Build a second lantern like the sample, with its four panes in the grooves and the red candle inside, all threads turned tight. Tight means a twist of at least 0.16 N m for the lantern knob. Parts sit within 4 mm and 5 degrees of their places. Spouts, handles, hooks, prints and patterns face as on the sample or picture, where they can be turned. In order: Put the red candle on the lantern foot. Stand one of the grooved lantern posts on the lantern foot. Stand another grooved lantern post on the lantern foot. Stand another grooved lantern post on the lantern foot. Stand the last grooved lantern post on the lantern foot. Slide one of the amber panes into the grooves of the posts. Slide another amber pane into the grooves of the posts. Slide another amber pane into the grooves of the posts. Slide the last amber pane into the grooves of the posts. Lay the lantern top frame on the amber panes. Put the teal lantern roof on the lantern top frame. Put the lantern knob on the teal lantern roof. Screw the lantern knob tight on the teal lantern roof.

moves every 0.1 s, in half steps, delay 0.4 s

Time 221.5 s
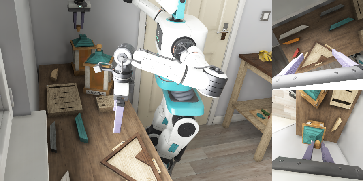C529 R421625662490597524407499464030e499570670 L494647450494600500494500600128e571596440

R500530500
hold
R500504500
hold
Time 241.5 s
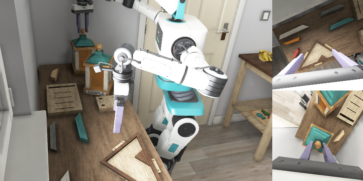C529 R426635668500600500419500441040e499581679 L494647450494600500494500600128e571596440

R500500500500526500500
R500500500500552500500
R500500500500578500500e503490499
R500500500500596500500
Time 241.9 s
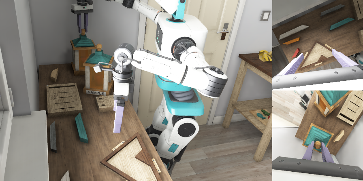C529 R426635668500600500419500442030e499581679 L494647450494600500494500600128e571596440

R500500500500604500500
R500500500500608500500
R500500500500608500500
R500500500500608500500
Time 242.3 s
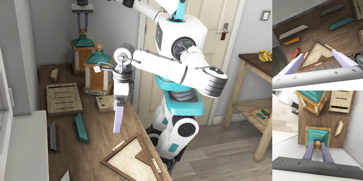C529 R426635668500600500401500483030e499580679 L494647450494600500494500600128e571596440

R500500500500608500500
R500500500500606500500
R500500500500606500500e501490496
R500500500500608500500
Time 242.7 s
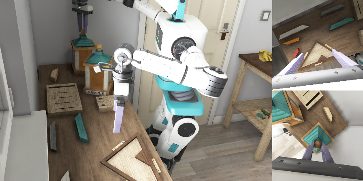C529 R426635668500600500420500560030e499580679 L494647450494600500494500600128e571596440

R500500500500608500500
R500500500500608500500
R501500498500608500500
R501500498500608500500
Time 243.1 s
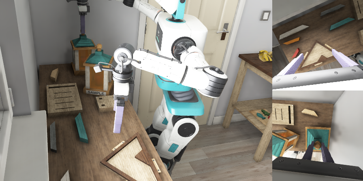C529 R426635668500600500488500599030e500578679 L494648450494600500494500600128e571596440

R501500498498606499500e499490496
R501500498498606499500
R501500498500608500500
R501500498500608500500
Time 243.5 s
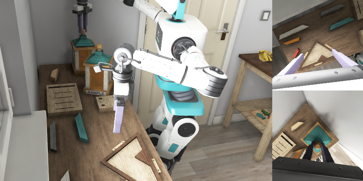C529 R426635668500600500564500577030e500577679 L494647450494600500494500600128e571596440

R501500498498608499500
R500500500498608499500
R500500500500608500500
R500500500500604500500
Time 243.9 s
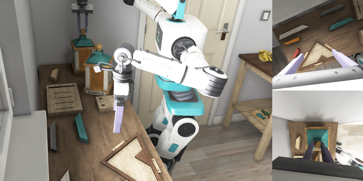C529 R426635668500600500600500506030e500576678 L494647450494600500494500600128e571596440

R500500500500586500500e502490494
R498500499500564500500
R498500499500536500500
hold
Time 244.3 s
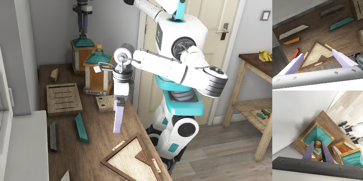C529 R426635668500600500573500432030e500575677 L494647450494600500494500600128e571596440

R500500500
hold
R500500500500500500510
hold
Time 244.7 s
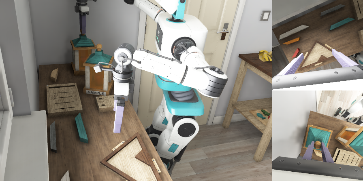C529 R426635668500600500541500409030e500573676 L494647450494600500494500600128e571596440

hold
hold
R500500500500496500500
R500500500500476500500
R500500500500452500500
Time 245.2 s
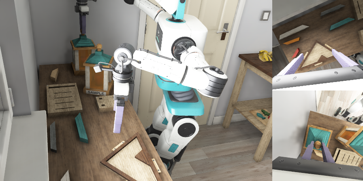C529 R426635668500600500541500409041e500573676 L494647450494600500494500600128e571596440

R500500500500424500500
R502502501500404500500
R500500500500396500500
R500500500500394500500
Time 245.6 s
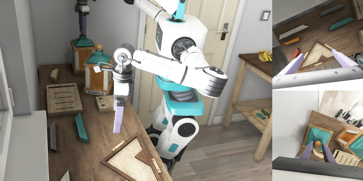C529 R426635668500600500552500415040e500574677 L494647450494600500494500600128e571596440

R500500500500394500500
R500500500500394500500
R500500500500394500500e500500500
R499500502500394500500
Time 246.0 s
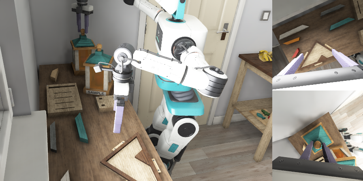C529 R426635668500600500595500470040e500575678 L494647450494600500494500600128e571596440

R500500500500394500500
R500500500500394500500
R500500500500394500500
R500500500500394500500
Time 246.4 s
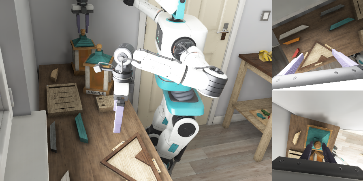C529 R426635668500600500588500548040e500576678 L494647450494600500494500600128e571596440

R500500500500394500500
R500500500500394500500
R500500500500394500500
R500500500500394500500
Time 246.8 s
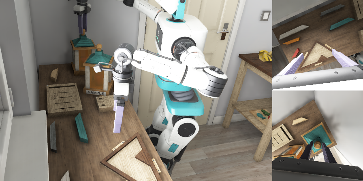C529 R426635668500600500527500596040e500578678 L494647450494600500494500600128e571596440

R500500500500394500500e500498500
R500500500500394500500
R498500499500394500500
R500502500500394500500
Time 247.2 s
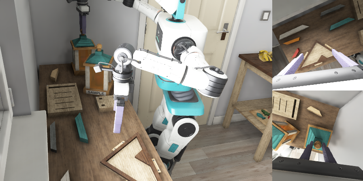C529 R426635668500600500449500586040e499579679 L494647450494600500494500600128e571596440

R500500500500394500500
R500500500500398500500
R500500500500414500500
R500500500501436498500
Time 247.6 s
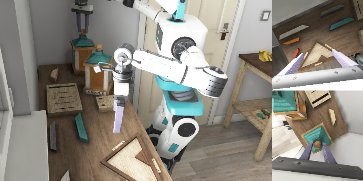C529 R426635668500600500403500523040e499580679 L494647450494600500494500600128e571596440

R502500501501466498500
R500500500500488500500
hold
hold
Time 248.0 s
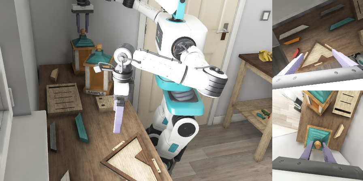C529 R426635668500600500411500455040e499581680 L494647450494600500494500600128e571596440

R500500500500502500460
hold
hold
hold
hold
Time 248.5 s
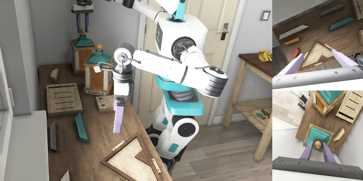C529 R426635668500600500416500446040e499581679 L494647450494600500494500600128e571596440

hold
R500500500500504500500
R500500500500524500500
R500500500500550500500
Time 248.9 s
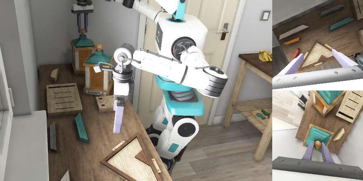C529 R426635668500600500415500447031e499581679 L494647450494600500494500600128e571596440

R500500500500576500500e503492499
R500500500500596500500
R500500500500604500500
R500500500500606500500
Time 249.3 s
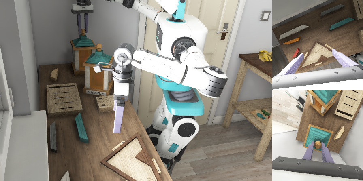C529 R426635668500600500411500454030e499581679 L494647450494600500494500600128e571596440

R500500500500606500500
R500500500500606500500
R500500500500606500500e503490497
R500500500500606500500
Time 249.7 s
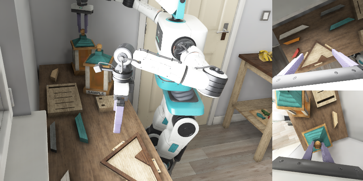C529 R426635668500600500404500528030e499580679 L494647450494600500494500600128e571596440

R500500500500606500500
R500500500500606500500
R500500500500606500500
R501500498500606500500
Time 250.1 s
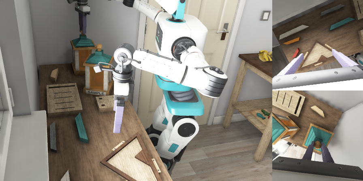C529 R426635668500600500454500589030e499579679 L494648450494600500494500600128e571596440

R501500498500606500500
R500500500500606500500
R500500500500606500500e499490496
R500500500500606500500
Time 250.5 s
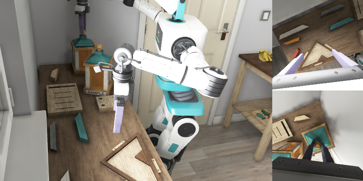C529 R426635668500600500531500595030e500578679 L494647450494600500494500600128e571596440

R501500498500606500500
R501500498500608500500
R501500498500606500500
R500500500500606500500
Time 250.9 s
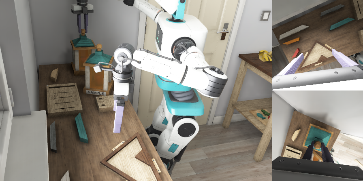C529 R426635668500600500590500544030e500577678 L494647450494600500494500600128e571596440

R500500500498606499500
R500500500498604499500e501486492
R501500498500586500500
R501500498500564500500
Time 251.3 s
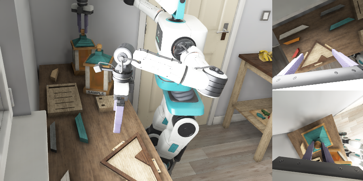C529 R426635668500600500594500466030e500576678 L494647450494600500494500600128e571596440

R500500500500536500500
hold
hold
R500500500500500500510
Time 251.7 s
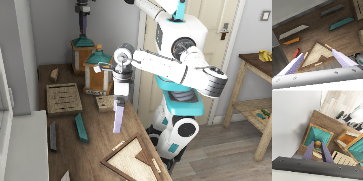C529 R426635668500600500555500416030e501573677 L494647450494600500494500600128e571596440

hold
hold
hold
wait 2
R500500500500496500500
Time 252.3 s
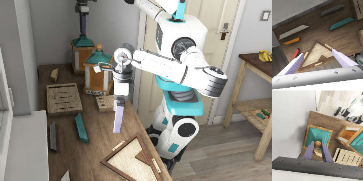C529 R426635668500600500540500409030e501573677 L494647450494600500494500600128e571596440

R500500500500476500500
R500500500500452500500
R500500500500426500500
R500500500500406500500
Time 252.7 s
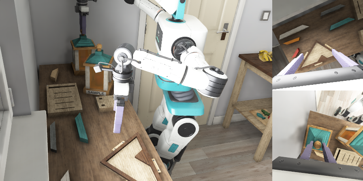C529 R426635668500600500540500409040e501573677 L494647450494600500494500600128e571596440

R500500500500398500500
R500500500500396500500
R500500500500396500500
R500500500500398500500
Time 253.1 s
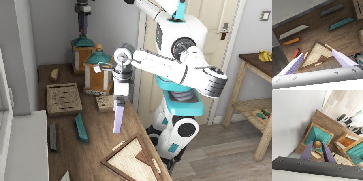C529 R426635668500600500569500428040e501574677 L494647450494600500494500600128e571596440

R500500500500398500500
R500500500500396500500
R499500502500396500500
R500500500500398500500
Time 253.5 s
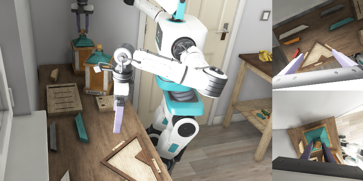C529 R426635668500600500600500497040e500576678 L494647450494600500494500600128e571596440

R500502500500398500500
R500500500500396500500e501496498
R500500500500396500500
R499498497499396502500
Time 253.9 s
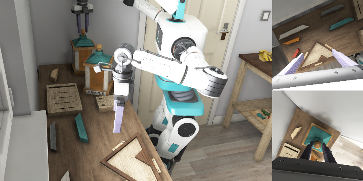C529 R426635668500600500573500568040e500578678 L494647450494600500494500600128e571596440

R500500500500396500500
R500500500500398500500
R500500500500398500500
R500500500500396500500
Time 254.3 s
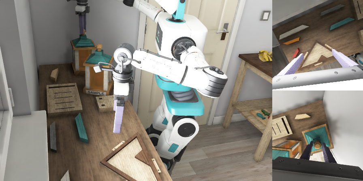C529 R426635668500600500504500600040e500578678 L494647450494600500494500600128e571596440

R500502500500396500500
R500500500500398500500
R500500500500398500500
R500500500500400500500
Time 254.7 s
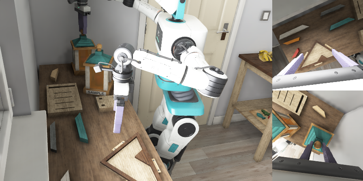C529 R426635668500600500433500574040e499579679 L494647450494600500494500600128e571596440

R500502500500416500500
R500500500500438500500
R500500500500466500500
R500500500500488500500
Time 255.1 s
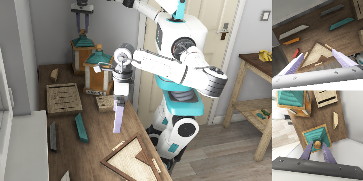C529 R426635668500600500401500515040e499581679 L494647450494600500494500600128e571596440

hold
hold
R500500500500500500460
hold
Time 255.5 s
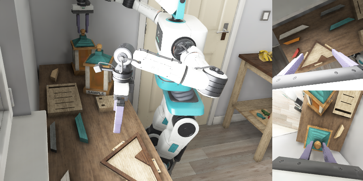C529 R426635668500600500409500458040e499581680 L494647450494600500494500600128e571596440

hold
hold
hold
hold
R500500500500504500500
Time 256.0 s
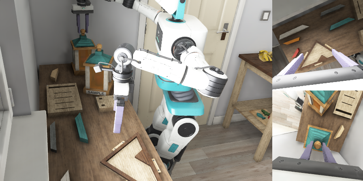C529 R426635668500600500410500457031e499582680 L494647450494600500494500600128e571596440

R500500500500524500500e501492498
R500500500500548500500
R500500500500572500500
R500500500500590500500
R500500500500600500500
R500500500500602500500
